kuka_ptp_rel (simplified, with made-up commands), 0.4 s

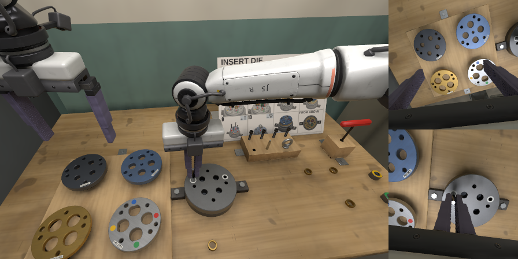R joints 101 8 -106 89 -78 75 -111, 437 16 78, 1 0 -100, 15 -99 0, 8. L joints 116 55 -97 107 -72 99 -127, 419 259 229, 0 0 -100, 0 -100 0, 128. Torso joints 385. Base. Camera 151 3 502, 73 3 -68, 3 -100 0

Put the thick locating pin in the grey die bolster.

R: PTP_REL {A1 0.81, A2 0.00, A3 0.55, A4 0.24, A5 0.52, A6 0.91, A7 0.32}
R: GRIP(24.5)
L: PTP_REL {A1 0.11, A2 0.15, A3 0.05, A4 0.36, A5 0.03, A6 0.00, A7 0.22}
